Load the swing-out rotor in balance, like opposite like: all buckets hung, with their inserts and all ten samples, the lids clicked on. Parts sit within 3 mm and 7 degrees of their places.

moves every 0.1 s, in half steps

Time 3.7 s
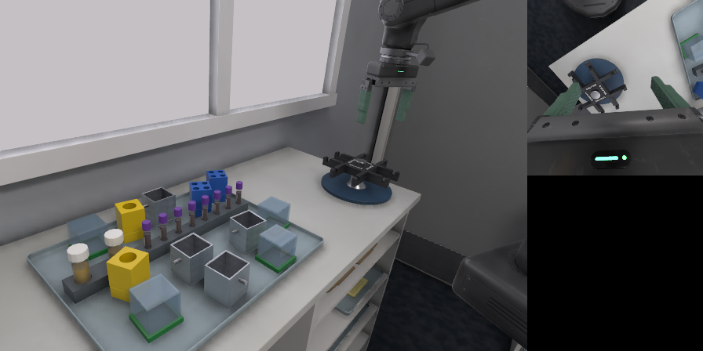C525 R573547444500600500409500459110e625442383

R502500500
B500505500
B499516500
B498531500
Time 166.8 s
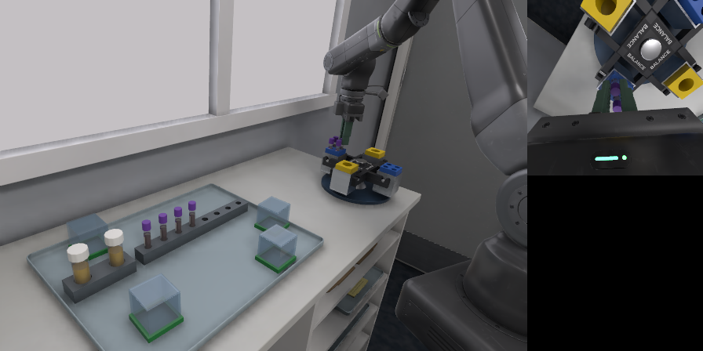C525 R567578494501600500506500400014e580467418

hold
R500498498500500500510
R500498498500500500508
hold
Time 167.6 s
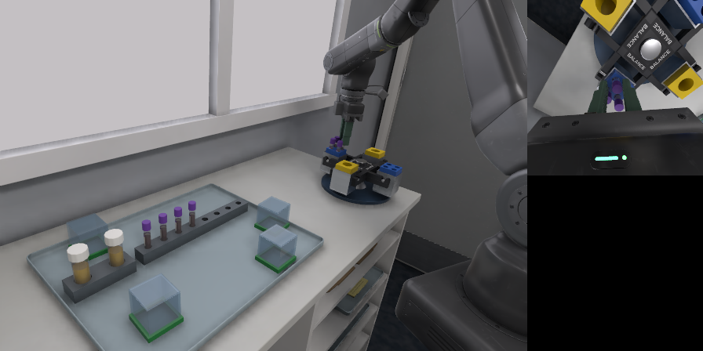C525 R567578494501600500506500400022e580468418

hold
hold
hold
hold
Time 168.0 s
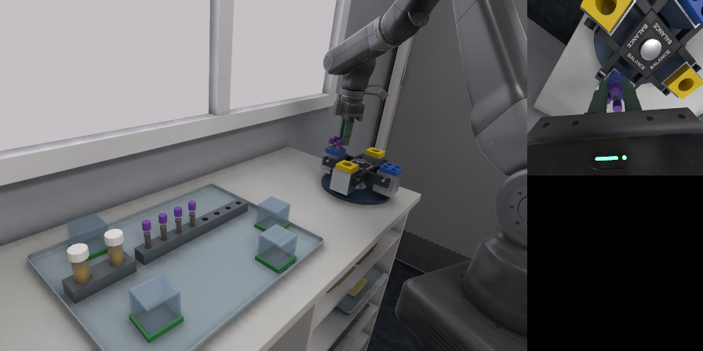C525 R567578494501600500506500400022e580468418

hold
hold
hold
hold
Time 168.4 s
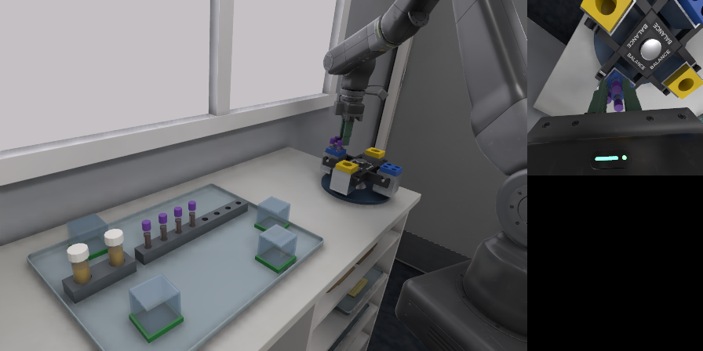C525 R567578494501600500506500400022e580468418

hold
hold
R502484498
R500468498
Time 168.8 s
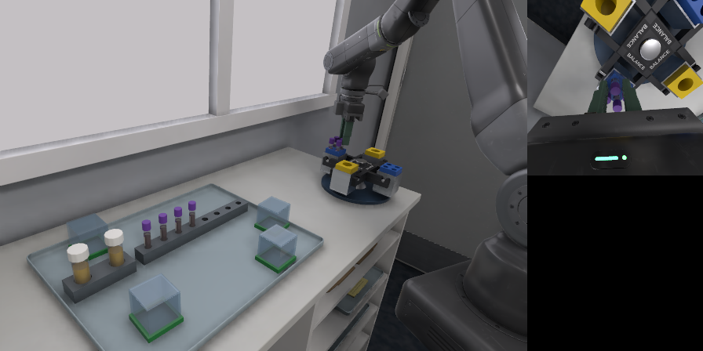C525 R567577494501600500506499400022e580467418

R491460491
R479462479500500500503
R459470458
R439478442
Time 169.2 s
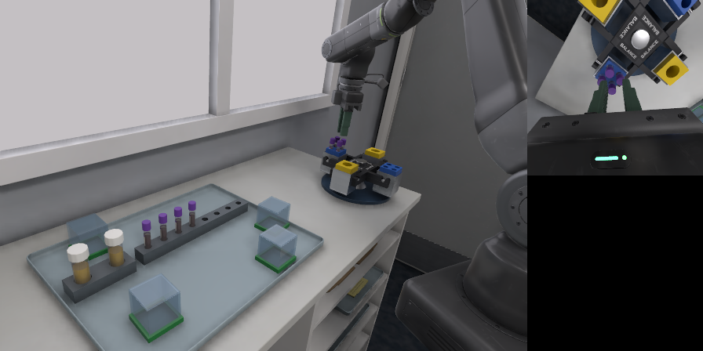C525 R563570489501600500506500400025e579463412

R427488430
R423494425
R421496425
R421498425
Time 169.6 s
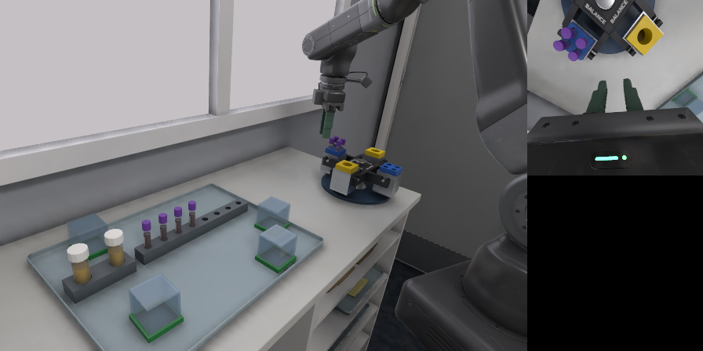C525 R546568474501600500506500400025e573458402

R421502425
R421504425
R421504425
R421504425
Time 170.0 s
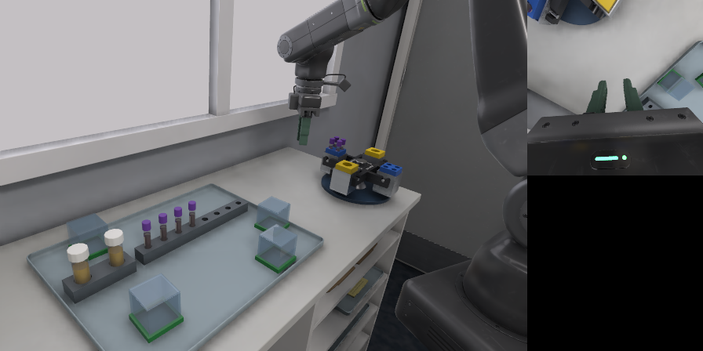C525 R528569458501600500506500400025e567457393

R421506425
R421508425500500502500
R423508425
R423508425
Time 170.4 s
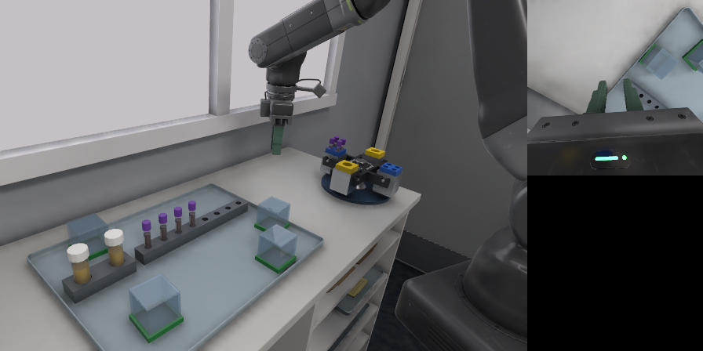C525 R510571442501600500506500400025e559457386

R423510425
R423512425
R423512427
R423512427
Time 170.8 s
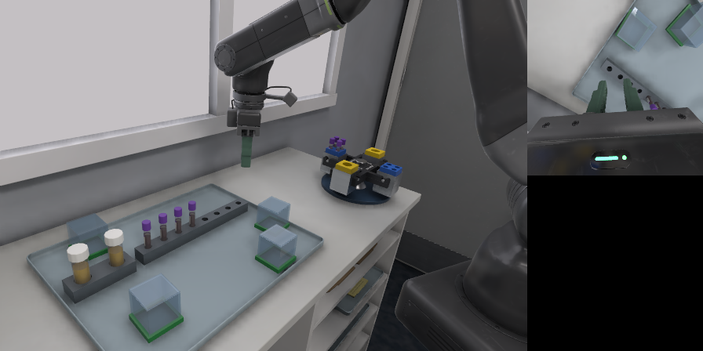C525 R493574426501600500506500400025e550460379

R425514426
R425514428500500502500
R430514432
R439516442
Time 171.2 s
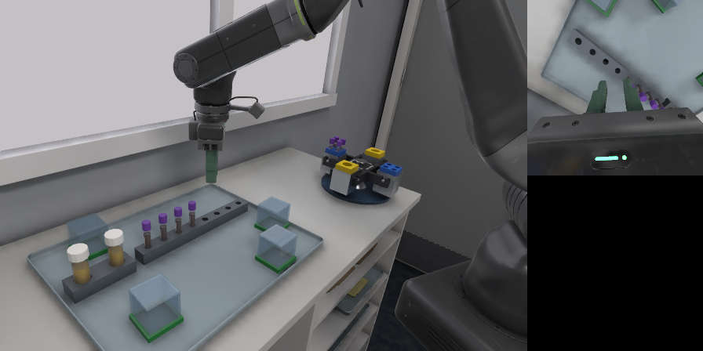C525 R476577410501600500506500400025e541464372

R455514456
R471510472
R488504486
hold
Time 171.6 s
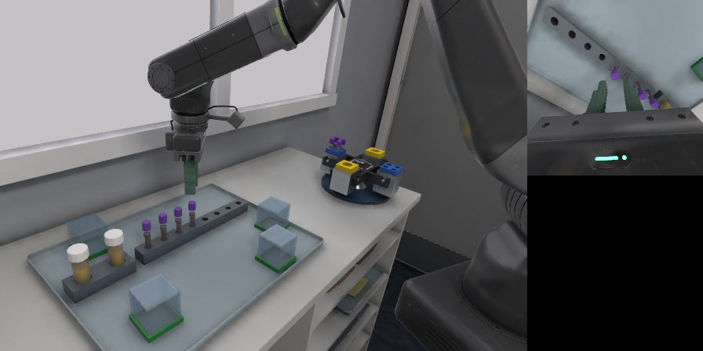C525 R469580404500600500506500400025e536468369

hold
hold
hold
hold
R506498501
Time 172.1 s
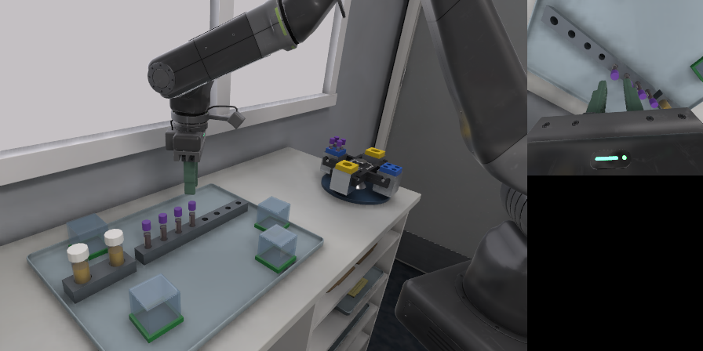C525 R469580404500600500506500400025e536468369

hold
hold
hold
R502512500
R502526500
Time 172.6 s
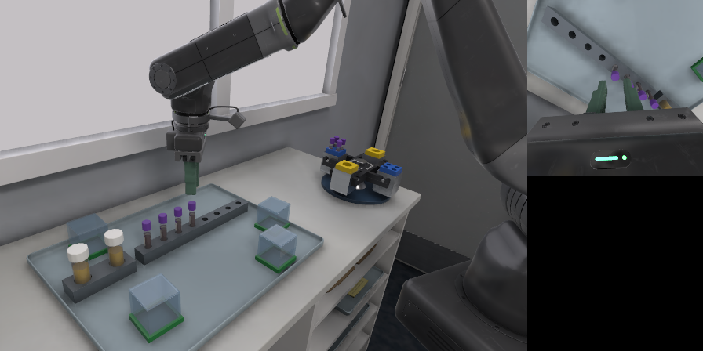C525 R469581404500600500506500400025e536468369

R502532500
R502530498
R502526498
R502524498
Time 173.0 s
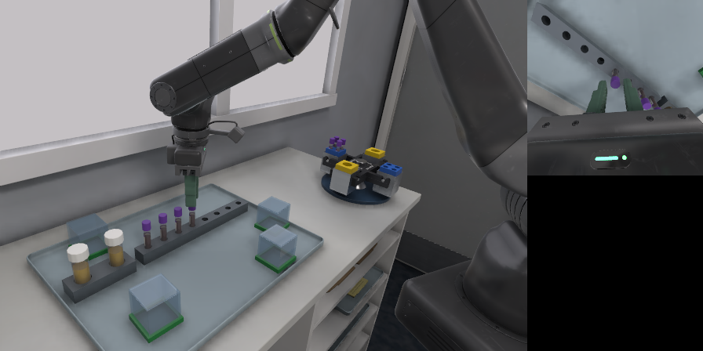C525 R469588404500600500506500400025e533471370

R502518500
R502510500
hold
R504500499
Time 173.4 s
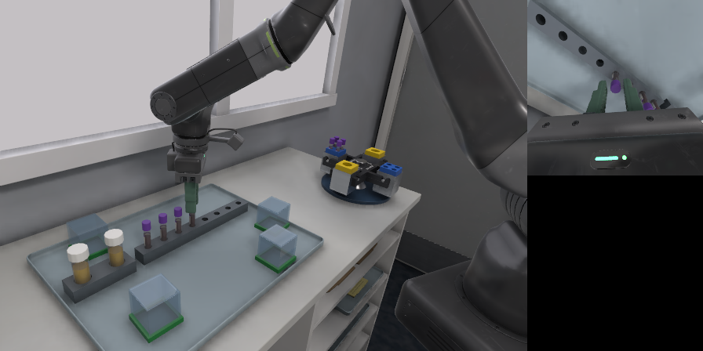C525 R469591404500600500506500400025e532472371

R502498498500500500495
R502498498
hold
R502498498500500500495
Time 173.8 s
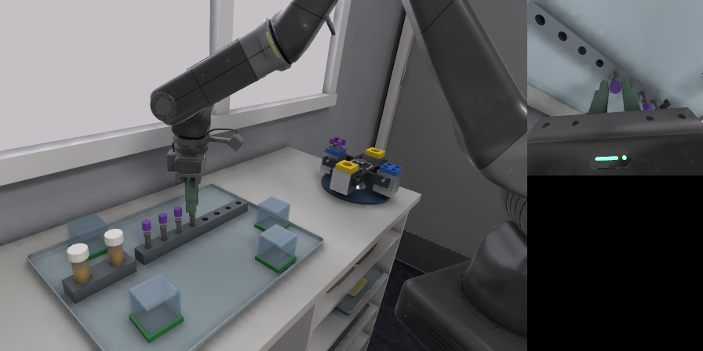C525 R469591404500600500506500400015e532472371

hold
R502498500500500500495
hold
R504498501500500502495
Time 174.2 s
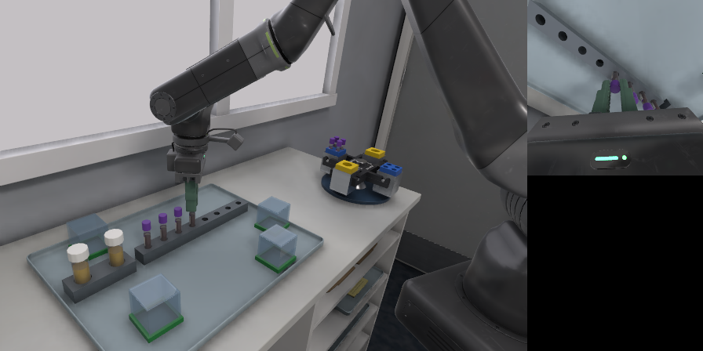C525 R469591404500600500506500400014e532472371

hold
hold
hold
R502484498
R502466498
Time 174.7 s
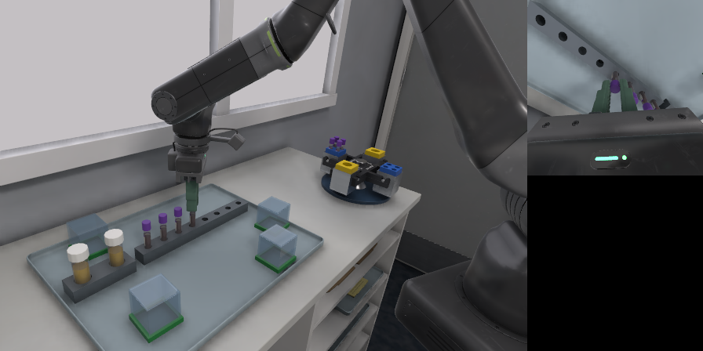C525 R469590404500600500506500400014e533472370

R504450501
R510444503
R529448512
R552456521
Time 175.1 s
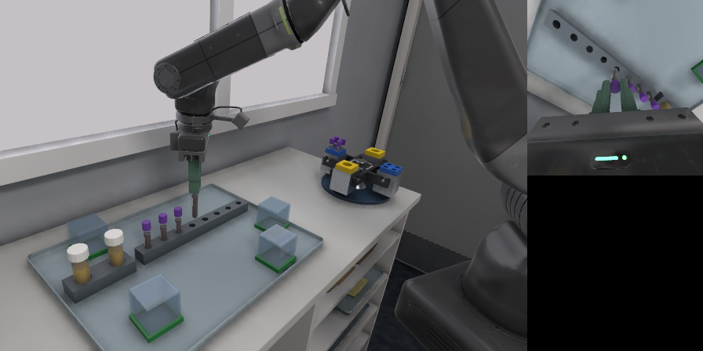C525 R472579405499600500506500400014e539466370

R577464530
R592468538
R597470541
R597474543
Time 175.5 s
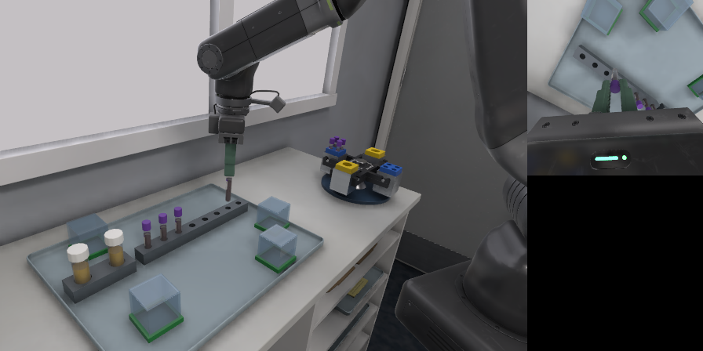C525 R490572413499600500506500400014e552457372

R599478543
R601478544
R601480542
R599482541
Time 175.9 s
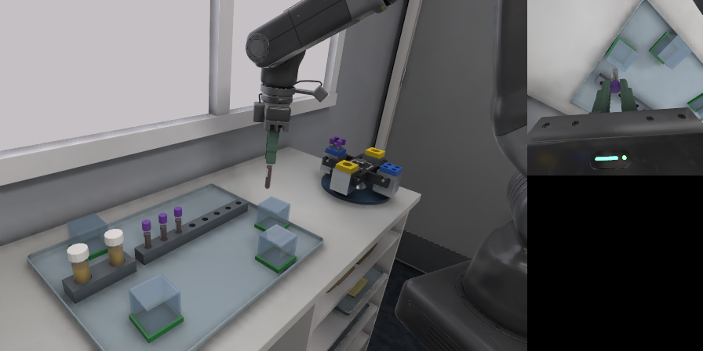C525 R511567422499600499506500400014e565451374

R599482543
R601482544
R601484544
R599486543
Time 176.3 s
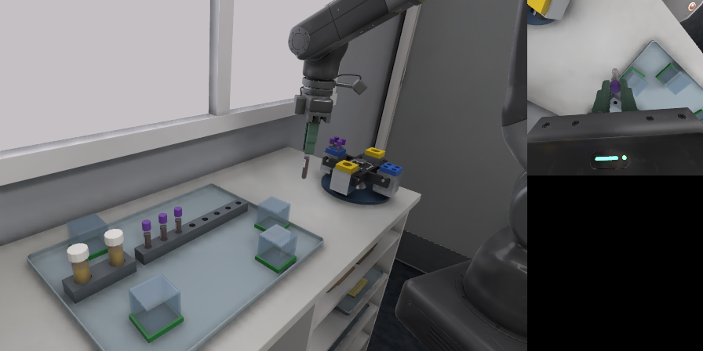C525 R533564432499600500506500400014e577447375

R599488543
R599488543
R601490544
R601490546
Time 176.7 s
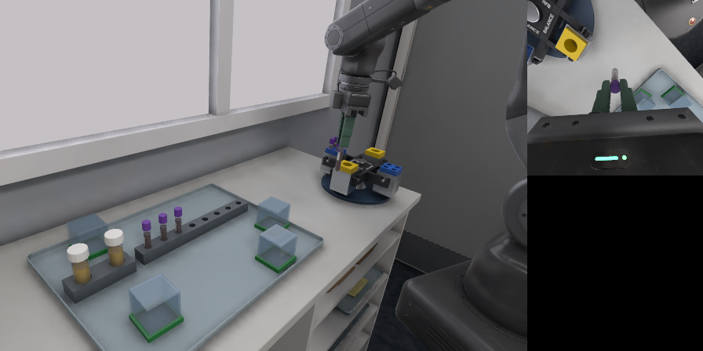C525 R554562441499600499506499400014e586445377

R599492545
R599494543
R599496543
R599498543
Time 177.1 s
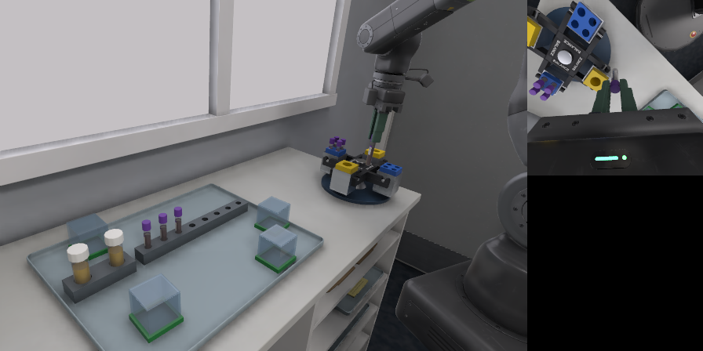C525 R576560451499600500506500400014e593445380

R591502540
R582504537
R561506526
R538506517
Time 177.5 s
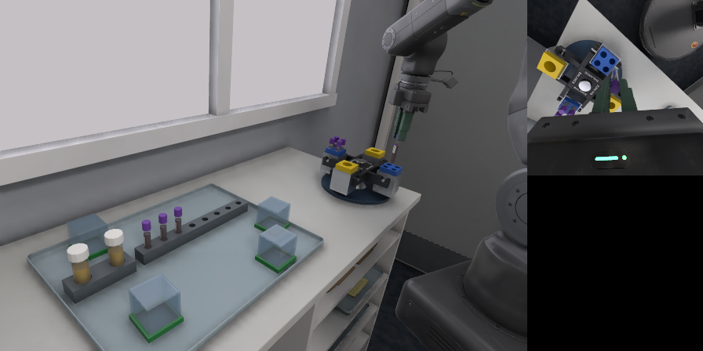C525 R594561459499600499506499400014e597446386

R517504506
hold
hold
hold
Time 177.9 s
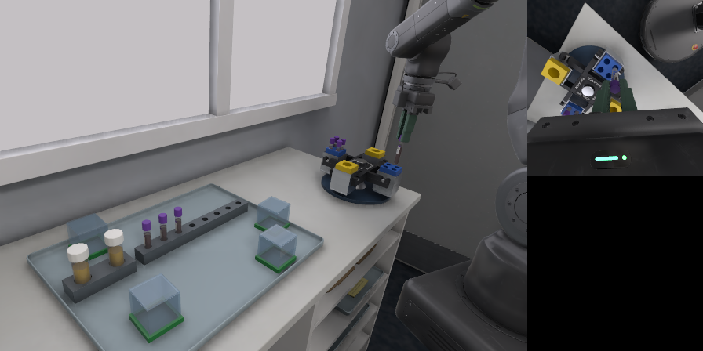C525 R596562460500600500506500400014e598446387

hold
hold
R498500498
hold
R498500498
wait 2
R498506498
R499516496
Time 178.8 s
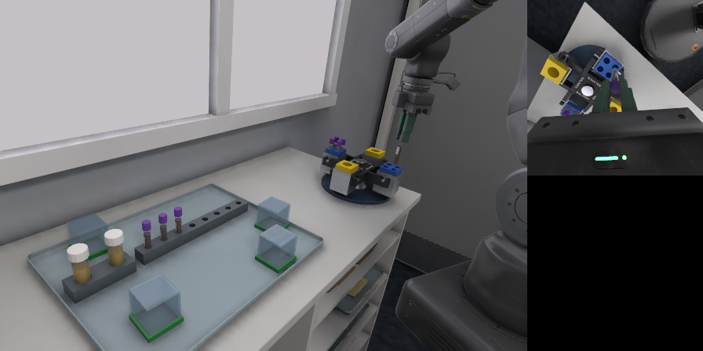C525 R595563460500600500506500400014e597446388

R501520496
R500522498
R500528500
R500534500
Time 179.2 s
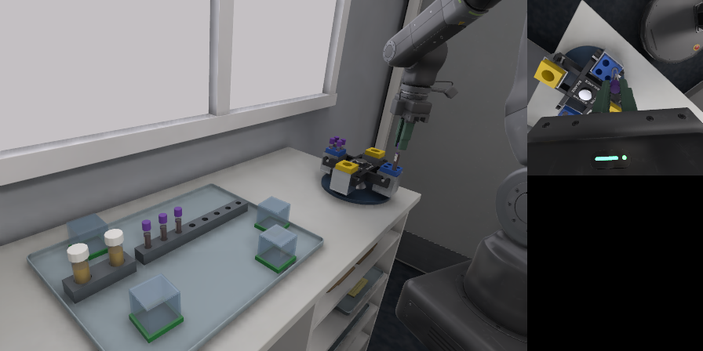C525 R595568460500600500506500400014e596448391

R500538498
R500538498
R500530500
R498522498
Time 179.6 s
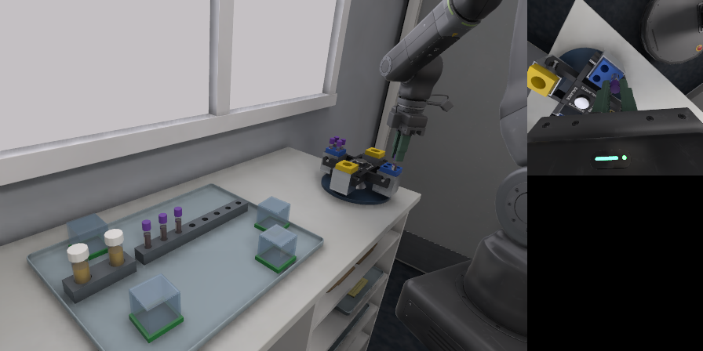C525 R595576460500600500506500400014e595450396

R500514498
R500508498
hold
hold
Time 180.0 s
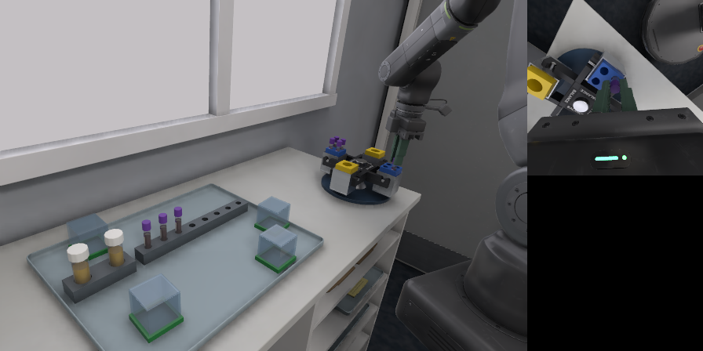C525 R595578460500600500506500400014e595451398

R500498498498500500510
R500498498498500500508
R500500498
hold
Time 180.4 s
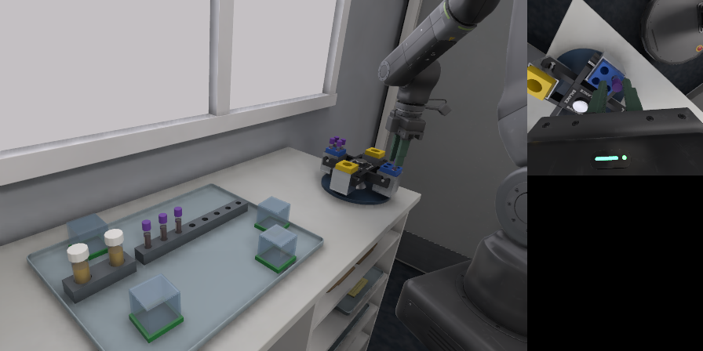C525 R595578460500600499506499400024e595451398

hold
hold
hold
hold
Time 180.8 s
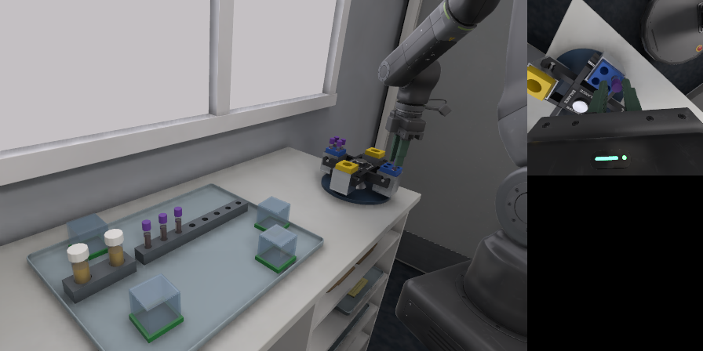C525 R595579460500600499506499400022e595451398

hold
hold
hold
R500484498
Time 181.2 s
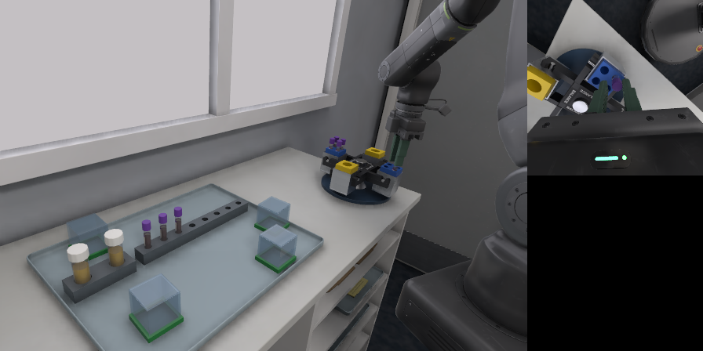C525 R595579460500600499506499400022e595451398

R498468498
R485462490
R468464482500500500503
R443474470
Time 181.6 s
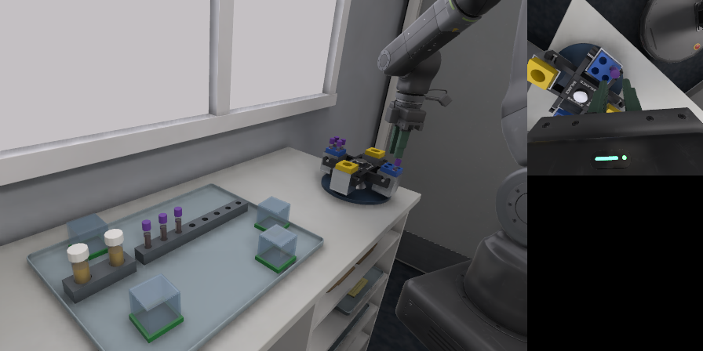C525 R592572458500600499506499400022e595448392

R420482461
R407488453
R404492451502500500503
R404498451
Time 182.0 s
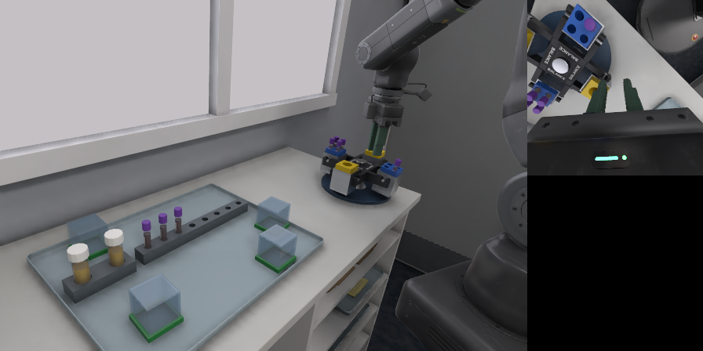C525 R573569449500600500506500400025e589446384

R404500451
R401500453
R401502453
R404504451
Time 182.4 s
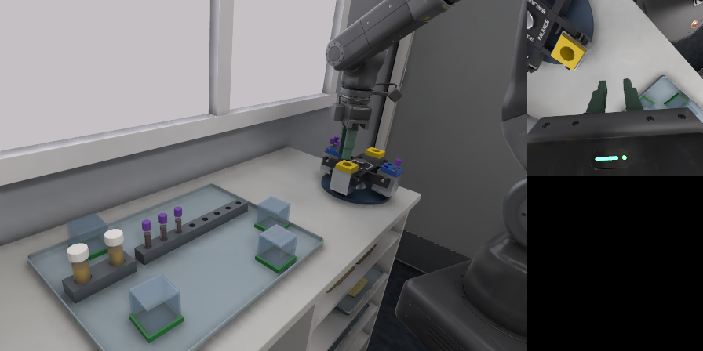C525 R551569439501600500506500400025e582446379

R404504451
R403504453
R401506453
R403508453
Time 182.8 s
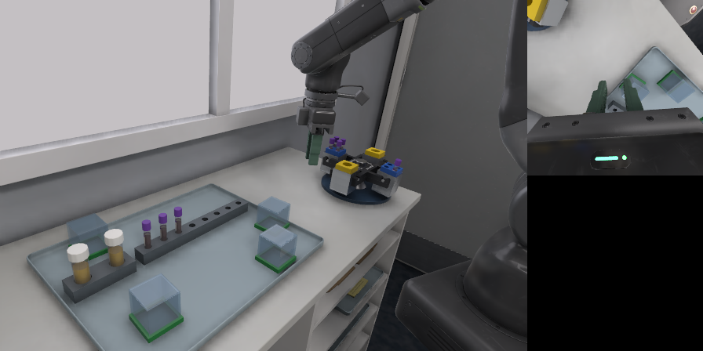C525 R530570429501600500506500400025e573448376

R403508453
R403508453
R404508451
R406508451
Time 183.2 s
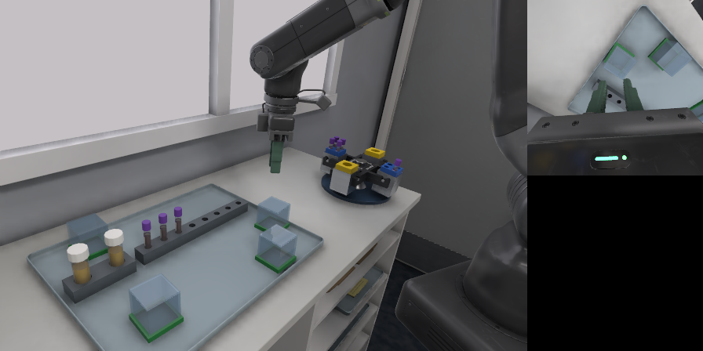C525 R508572418500600500506500400025e561452374

R405510453
R405512453
R405512453
R405512453
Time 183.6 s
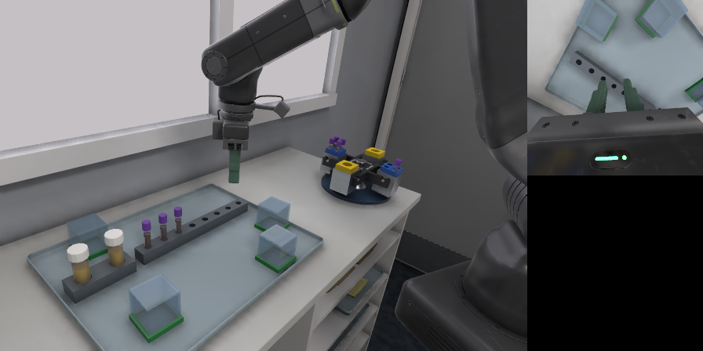C525 R487575408500600500506500400025e549459370

R407514453
R415514456
R426514462
R445512473
